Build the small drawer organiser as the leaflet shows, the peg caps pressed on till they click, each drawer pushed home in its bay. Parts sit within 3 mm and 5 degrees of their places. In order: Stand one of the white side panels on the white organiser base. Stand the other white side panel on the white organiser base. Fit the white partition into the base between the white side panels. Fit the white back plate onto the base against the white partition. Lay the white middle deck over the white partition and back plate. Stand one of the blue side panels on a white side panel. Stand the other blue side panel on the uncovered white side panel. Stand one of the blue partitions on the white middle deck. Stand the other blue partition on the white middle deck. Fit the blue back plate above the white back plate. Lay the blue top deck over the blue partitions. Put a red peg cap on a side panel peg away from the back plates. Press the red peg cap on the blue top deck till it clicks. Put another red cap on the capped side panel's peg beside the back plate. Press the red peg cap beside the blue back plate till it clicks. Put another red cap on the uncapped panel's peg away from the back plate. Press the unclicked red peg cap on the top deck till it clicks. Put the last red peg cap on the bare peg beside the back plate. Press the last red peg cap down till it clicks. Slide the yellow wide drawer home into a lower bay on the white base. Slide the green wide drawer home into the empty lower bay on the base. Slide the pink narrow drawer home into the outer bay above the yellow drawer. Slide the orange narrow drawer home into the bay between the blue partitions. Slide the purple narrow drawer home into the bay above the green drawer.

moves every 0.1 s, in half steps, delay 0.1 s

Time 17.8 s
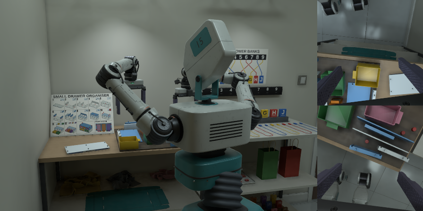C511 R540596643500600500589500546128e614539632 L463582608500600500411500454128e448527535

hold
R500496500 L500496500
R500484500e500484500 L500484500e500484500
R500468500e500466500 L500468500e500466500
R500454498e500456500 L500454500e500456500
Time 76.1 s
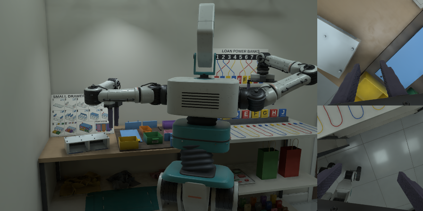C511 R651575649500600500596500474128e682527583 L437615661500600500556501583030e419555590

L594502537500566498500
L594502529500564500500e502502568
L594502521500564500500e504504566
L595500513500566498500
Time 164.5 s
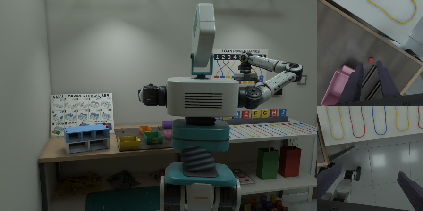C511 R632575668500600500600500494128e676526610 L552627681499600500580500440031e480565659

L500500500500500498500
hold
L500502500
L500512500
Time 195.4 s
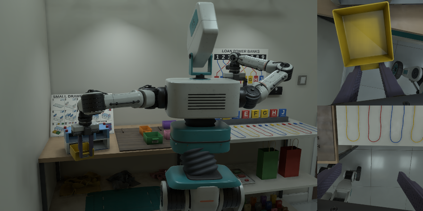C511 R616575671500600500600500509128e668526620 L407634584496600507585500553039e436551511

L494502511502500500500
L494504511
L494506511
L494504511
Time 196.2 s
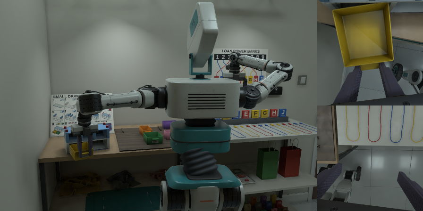C511 R616575671500600500600500509128e668526620 L406636588496600508585499553039e433552514

L490500500500514500500
L485498503498512500500
L489496506498508500500
L493498505
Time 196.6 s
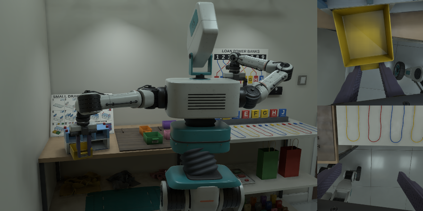C511 R616575671500600500600500509128e668526620 L403635589497600507589499546039e432552515

hold
hold
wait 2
L494494509496502499500
L486490517493506496500
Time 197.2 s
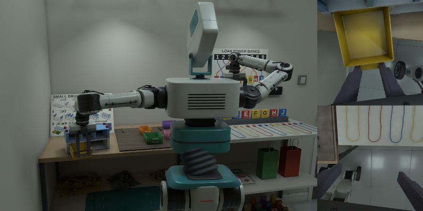C511 R616575671500600500600500509128e668526620 L403635589497600507589500546039e430552517

L477490530491506496500
L473490541493506496500
L470494555e459512565
L467498565
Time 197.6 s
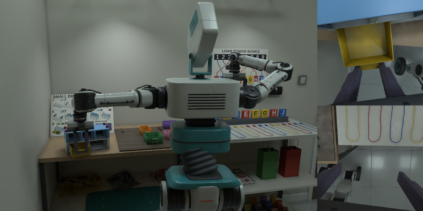C511 R616575671500600500600500509128e668526620 L398633595500600501591499542039e424551525

L470498563500500502500
L476498554
L484500537
L491500521
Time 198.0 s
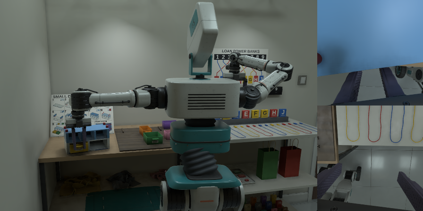C511 R616575671500600500600500509128e668526620 L392633609500600500591500542039e417553540

L496500509
hold
hold
hold
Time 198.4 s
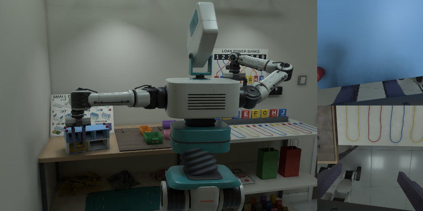C511 R616575671500600500600500509128e668526620 L391633611500600500591500542039e417553541

hold
L500498500500500500513
hold
L500500500
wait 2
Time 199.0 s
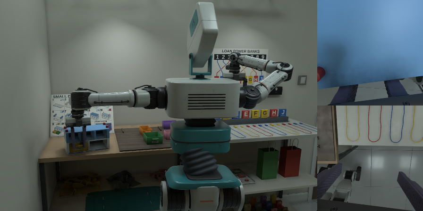C511 R616575671500600500600500509128e668526621 L391633611500600500591500542052e417553541

hold
L500498498
L505490489
L510480482500500500504
L519472490
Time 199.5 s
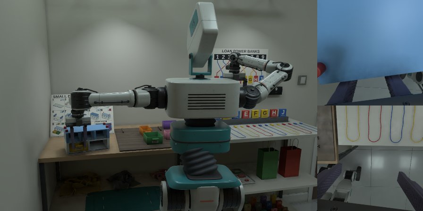C511 R616575671500600500600500509128e668526621 L392631609500600500591500542052e417553539

L532470505
L559478521500502500500e498508500
L583488531500504500500
L597494535500504498500
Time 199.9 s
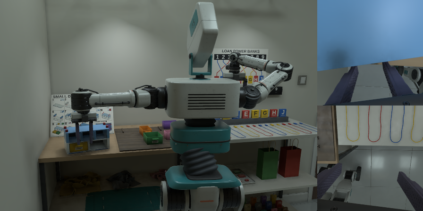C511 R616575671500600500600500509128e668526621 L404626612499600501591500541056e418554538

L601496536498504498500
L601494536500504500500
L601494536500504500500
L601494536500504498500
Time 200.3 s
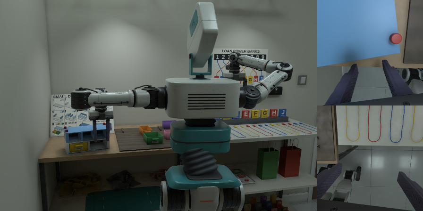C511 R616575671500600500600500509128e668526621 L426625620499600500593501538056e415553546

L600494538500504498500
L600494538500504498500
L601494536500504498500
L599494536498504498500
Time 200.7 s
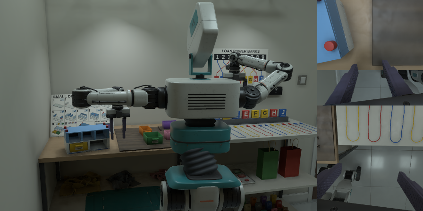C511 R616575671500600500600500509128e668526621 L445623627499600501594500535056e413554557

L598496538498504498500
Re500500500 L600494538500504498500e509498606
L601494536500504500500
L598492538502504500500
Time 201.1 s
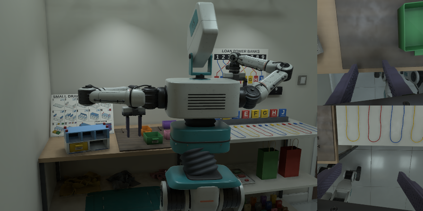C511 R616575671500600500600500509128e668526621 L470622636499600500595501532056e415554586

L599496536500504498500
L598496538500504498500
L593498535
L568508525500502498500
